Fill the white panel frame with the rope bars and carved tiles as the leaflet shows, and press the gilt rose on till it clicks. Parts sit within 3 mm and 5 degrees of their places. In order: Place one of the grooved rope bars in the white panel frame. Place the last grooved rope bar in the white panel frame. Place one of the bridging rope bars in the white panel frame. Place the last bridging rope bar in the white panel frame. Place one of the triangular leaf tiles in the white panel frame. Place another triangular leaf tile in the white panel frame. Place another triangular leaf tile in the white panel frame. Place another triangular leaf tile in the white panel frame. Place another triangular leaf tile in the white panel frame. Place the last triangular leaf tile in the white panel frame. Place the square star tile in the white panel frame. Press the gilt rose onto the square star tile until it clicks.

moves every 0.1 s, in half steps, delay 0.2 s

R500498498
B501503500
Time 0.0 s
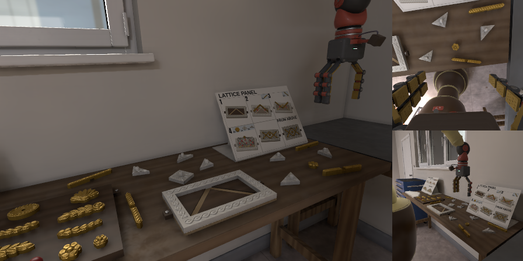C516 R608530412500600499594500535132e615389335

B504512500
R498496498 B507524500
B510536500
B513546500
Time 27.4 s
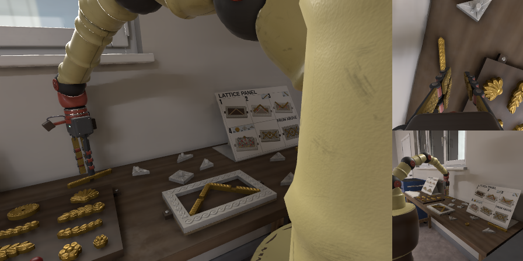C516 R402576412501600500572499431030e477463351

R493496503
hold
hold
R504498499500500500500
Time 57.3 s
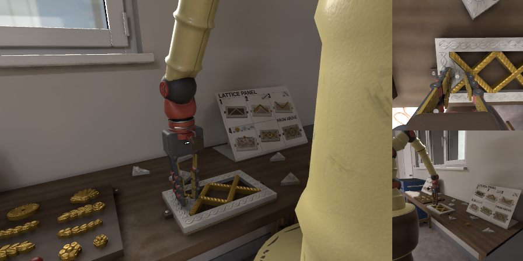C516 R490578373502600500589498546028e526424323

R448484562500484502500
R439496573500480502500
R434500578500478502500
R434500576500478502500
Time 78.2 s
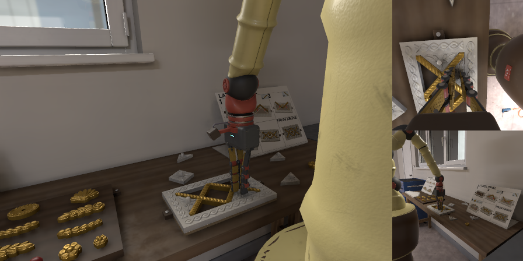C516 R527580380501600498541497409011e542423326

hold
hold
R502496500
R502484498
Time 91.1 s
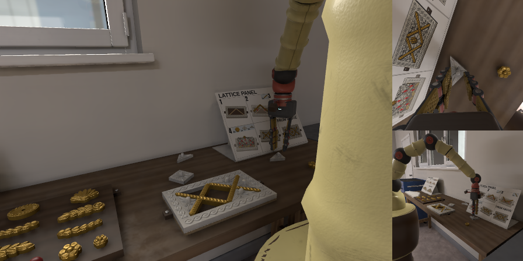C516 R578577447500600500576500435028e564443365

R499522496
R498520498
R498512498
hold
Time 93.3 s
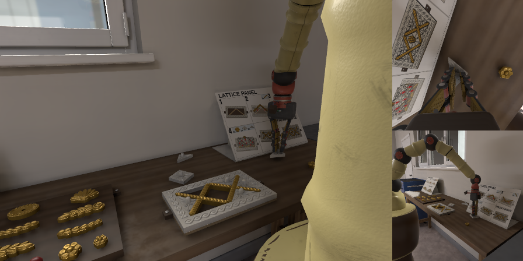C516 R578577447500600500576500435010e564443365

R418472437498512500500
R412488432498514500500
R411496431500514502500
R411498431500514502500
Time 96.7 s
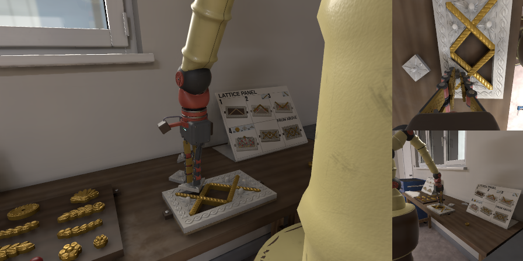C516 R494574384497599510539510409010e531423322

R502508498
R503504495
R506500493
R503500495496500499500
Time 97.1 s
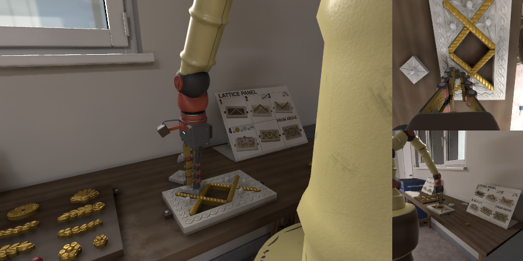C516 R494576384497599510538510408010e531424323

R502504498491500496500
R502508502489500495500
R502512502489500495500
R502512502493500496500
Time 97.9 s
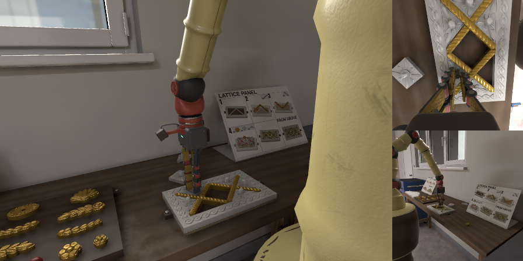C516 R494580384501600501539500408010e527427330

R502498498
hold
hold
hold
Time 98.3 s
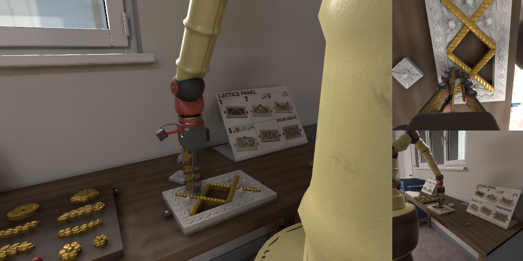C516 R494580384501600501539500408010e527427330

R502496498
hold
hold
hold
R502496498500500500518
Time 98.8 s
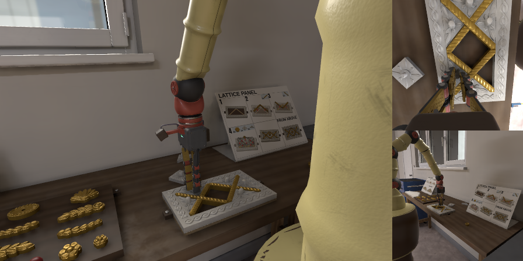C516 R494580384501600501539500408010e527426330

hold
hold
hold
hold
R502498500
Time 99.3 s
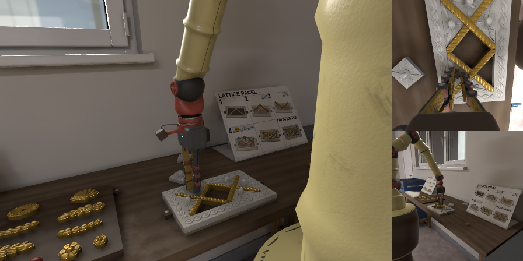C516 R494580384501600501539500408014e527426330

hold
hold
R502494498
R502482498
R501470506
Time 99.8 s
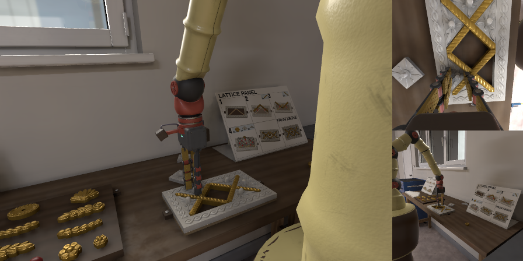C516 R494580384501600501539500408028e527426330

R496466526500498500500
R493472550498496502500
R487482577498490502500
R486492593500486502500
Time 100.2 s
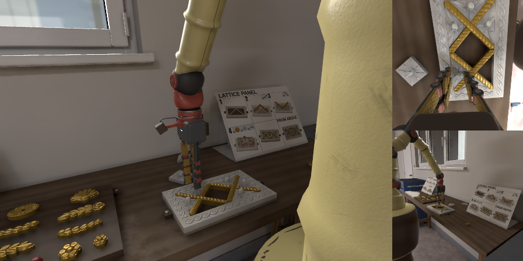C516 R494575387501600501539500408028e528425328

R483498599502486500500
R483500597502486500500
R485502595502486500500
R485500597502486500500
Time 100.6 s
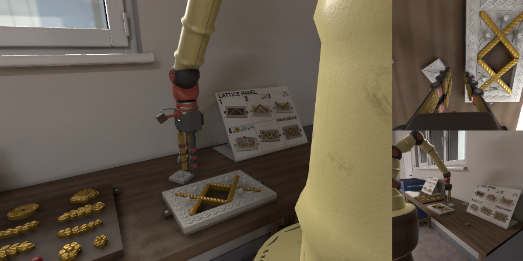C516 R490574408501600500548499412028e524432343

R483502599502484500500
R483500599502484500500
R483502597502486500500
R483502597502486502500
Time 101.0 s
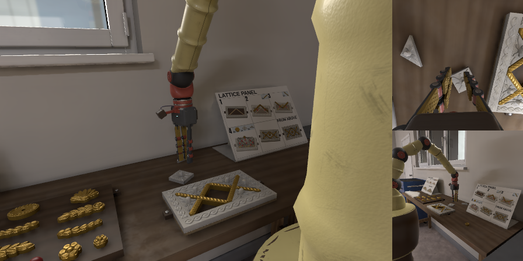C516 R486574427501600500556499417028e522438353

R485502595502486502500
R487502587502488500500
R490504565502492500500
R493504540
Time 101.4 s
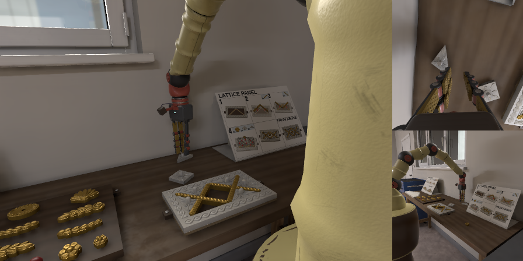C516 R482576448500600499565499424028e518450366

R499500516
R502496502504500501500
hold
R502496498
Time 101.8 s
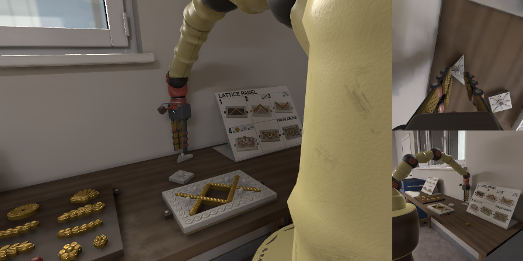C516 R480577458500600499568499426028e517456373

hold
hold
R504504499
R504514499
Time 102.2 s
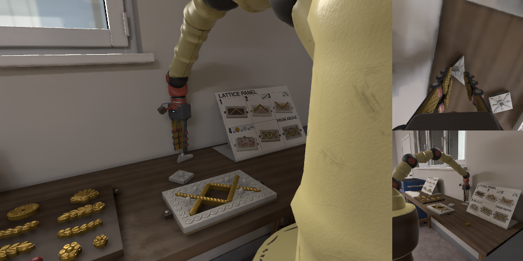C516 R480577458500600500568500426028e517456372

R504522499
R502524498
R502516498
hold
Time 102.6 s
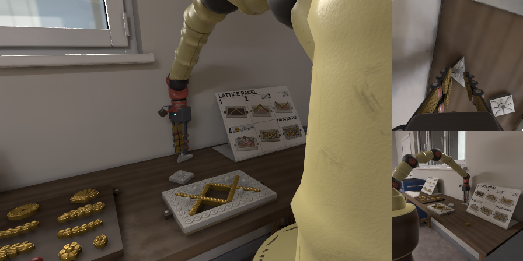C516 R481581459500600500568500426028e516459374

R502496498
hold
hold
hold
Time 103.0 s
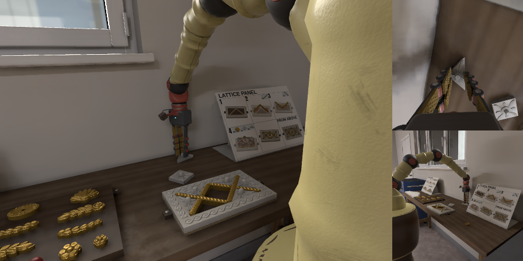C516 R481583458500600500568500426028e516459374

R502496498500500500472
R502496498
hold
hold
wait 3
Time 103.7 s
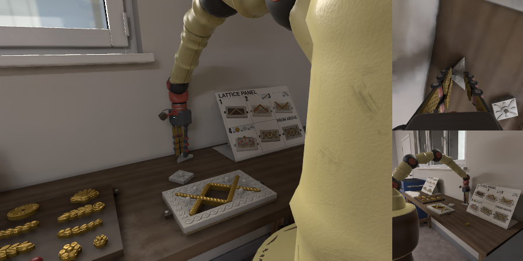C516 R481583458500600500568500426025e516459374

hold
hold
hold
R502492498
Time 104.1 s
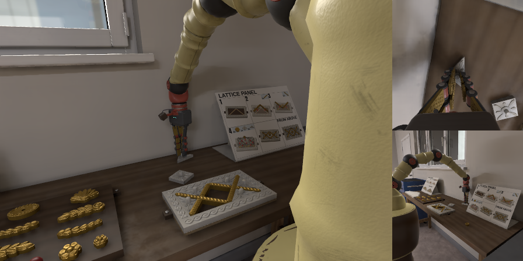C516 R481583458500600500568500426011e516459374

R502476498
R504458493
R508450473500502500500
R513454448498504500500
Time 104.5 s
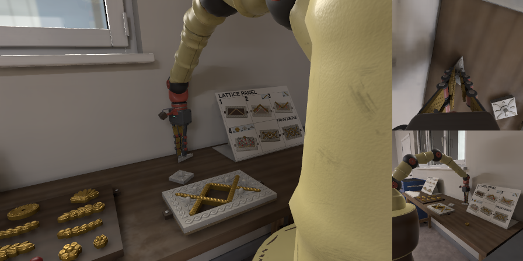C516 R481581458500600500568500426010e516458373

R521466421498506500500
R526478401498510500500
R528490391500510500500
R526492391498510500500
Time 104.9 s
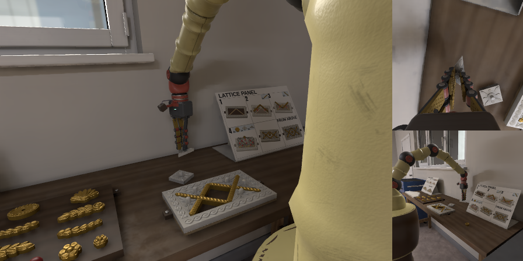C516 R483572448500600500566500424010e519447365

R528494391498512500500
R527492393498512500500
R528492391498512500500
R528492391496512499500
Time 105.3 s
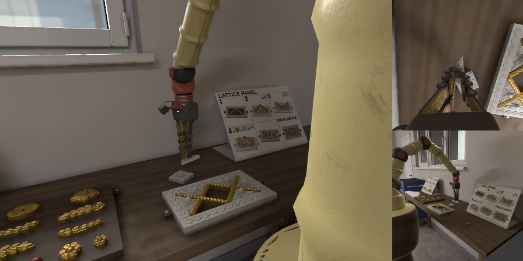C516 R489571422500600501558501419010e525433346

R528494391496512499500
R528494391494510499500
R528494391491510496500
R528494391489512495500
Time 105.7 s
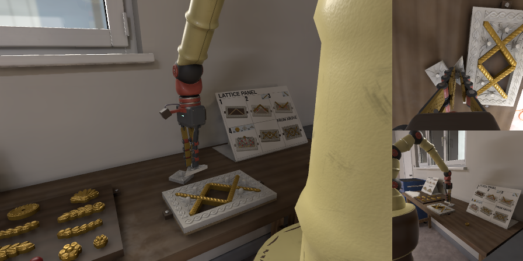C516 R494570402500600501552500414010e529427335

R525500393489512495500
R523508403489508495500
R519518430491504496500
R510524461
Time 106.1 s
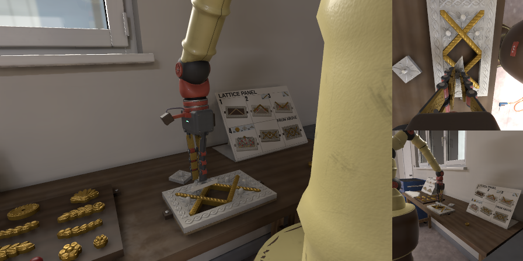C516 R499570379503600495545494411010e533421322

R505516485
hold
hold
hold
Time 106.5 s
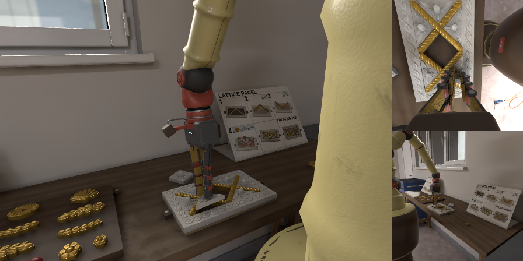C516 R502574369505599491543490410010e533422321

R502496498500502500500
R502496500500510498500
R500496498501518496500
R500500498500514498500
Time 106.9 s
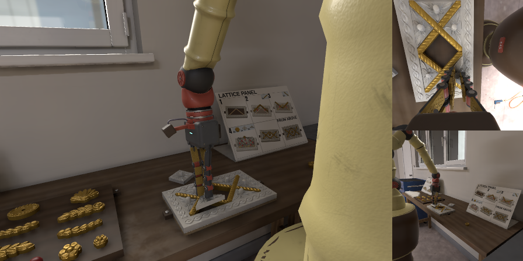C516 R502574369505599491541490410010e533422321

R502506498
R502510498
R502508500500500500500
R501504504
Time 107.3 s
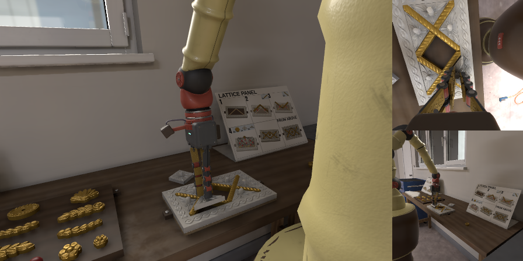C516 R502575368506599490534489407010e532422322

R499500504
R502500500505500503500
R503502497511500505500
R503506495511500506500
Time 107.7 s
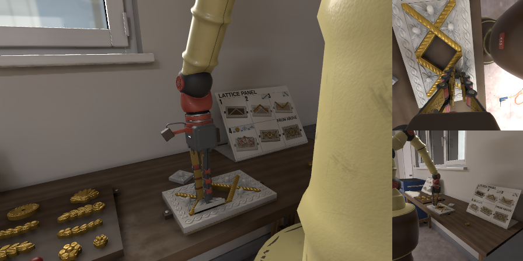C516 R501576369506599490534489407010e531423323

R503510495509500504500
R505512497507500504500
R503508497
R503502497
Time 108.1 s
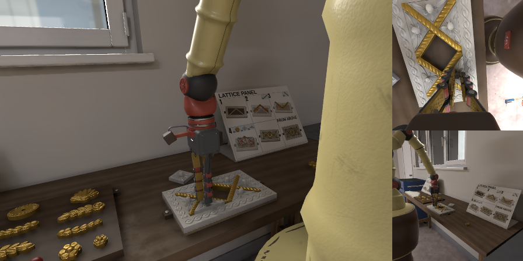C516 R502578368502600498534497406010e533423320

hold
hold
hold
hold
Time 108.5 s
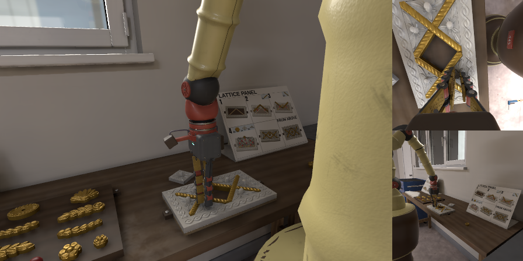C516 R502580368501600499534499406010e533423320

R504500499
hold
hold
R505500497500500500517
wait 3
R502498498
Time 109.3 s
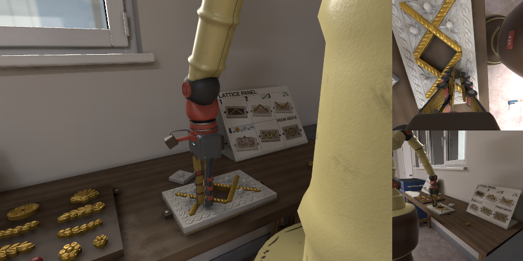C516 R502580368501600500534499406012e533423320

hold
R502496502
R502484500
R499470504
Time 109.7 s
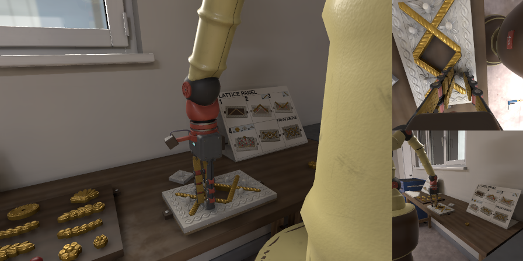C516 R502580368501600499534499406027e533423320

R491464521
R482466543502502500500
R473478570500506500500
R467488587500506502500
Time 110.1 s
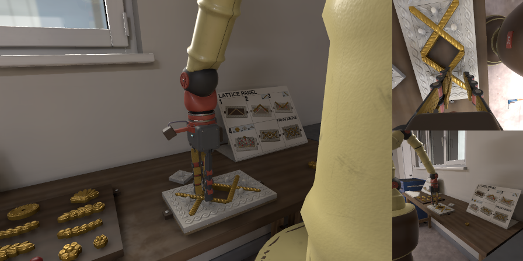C516 R501574371501600500534499406028e534421318

R463494594500506502500
R464494592502508500500
R464494590502508500500
R464498588502508502500
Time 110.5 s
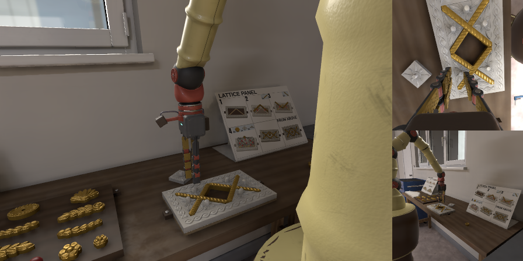C516 R492572392501600499529499404028e528426331

R464504588502508502500
R468510583502506500500
R477518558
R489520532503502503500
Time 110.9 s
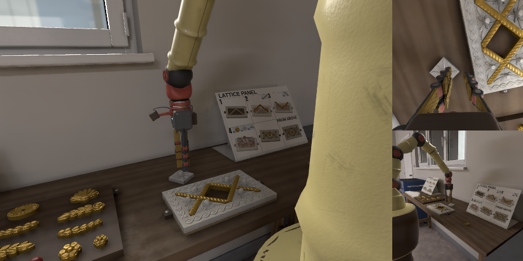C516 R485573409501600499524499403028e523431341

R498512510
hold
hold
hold
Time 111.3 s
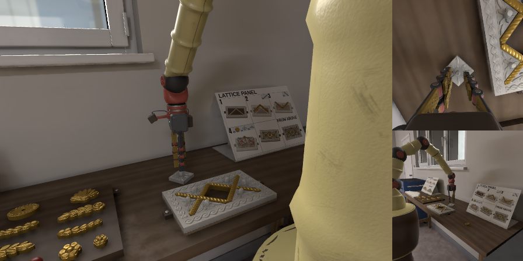C516 R482577416500600500523500403028e520436348

R502510498
R502520498
R502526498
R502522500
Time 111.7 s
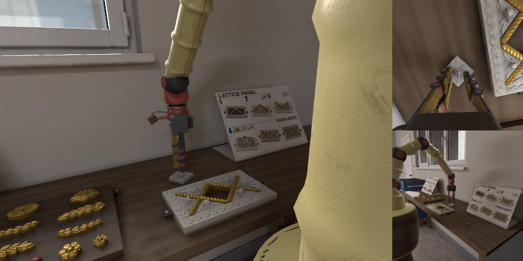C516 R482579416500600500523500403028e520436348

R504512499
R502500498500500500500
hold
R502496498
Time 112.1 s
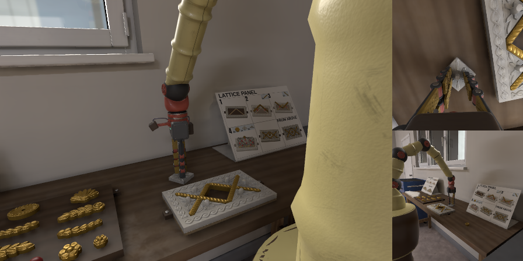C516 R482583416500600500523500403028e519439350

R502498498500500500472
hold
R502496498
hold
hold
